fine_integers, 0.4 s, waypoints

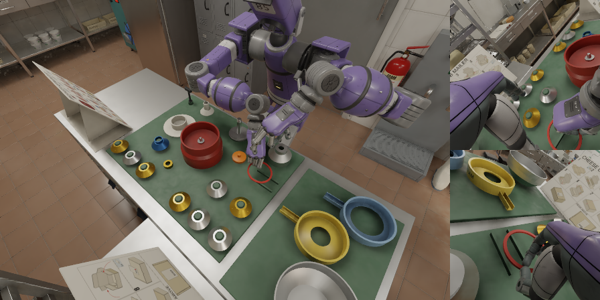R 461 186 919, 0 0 -100, 82 57 0, 0, tips 18 37 106, 19 53 108, 6 45 65, -11 42 57. L 485 237 1094, 1 0 -100, -91 42 -1, 96, tips 15 12 123, 23 -106 124, 6 -106 125, -10 -40 66. Base. Camera 892 434 1585, -46 -44 -77, -66 75 -4
46143,18607,91862,14502,27837,44,0,1769,3659,10581,1937,5261,10791,627,4466,6483,-1059,4190,5720,48518,23734,109391,-16817,26460,-143,9600,1509,1230,12299,2319,-10555,12428,593,-10620,12530,-1007,-4014,6602,0,0,0

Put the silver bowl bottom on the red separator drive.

45416,21306,88412,14599,27774,278,20,1827,4015,10394,1924,4916,10573,627,4474,6485,-1062,4193,5712,48576,23723,109384,-16819,26469,-153,9600,1506,1201,12308,2307,-10567,12423,599,-10621,12529,-1009,-4014,6592,-8,3,0
